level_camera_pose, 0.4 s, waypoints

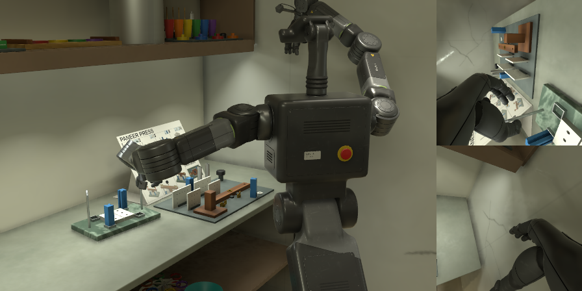R 304 107 2052, 0 100 0, -18 0 98, 96, tips 15 -12 123, 21 106 124, 4 106 125, -13 107 122, -28 104 102. L -259 540 1646, -40 69 60, -86 -4 -51, 36, tips 15 -22 124, 23 -73 125, 6 -73 125, -10 -40 66, -21 -39 59. Base. Camera 1515, 0 24 97, 100 1 0
R576527763500600500482500598096t500500500i500500500m500500500r500500500l500500500 L435635661460569560414496449036t500500500i500500500m500500500r500500500l500500500 B500500500

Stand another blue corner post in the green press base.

L468635683484586549404498472035t499501500i500501500m500501500r500499500l500500501
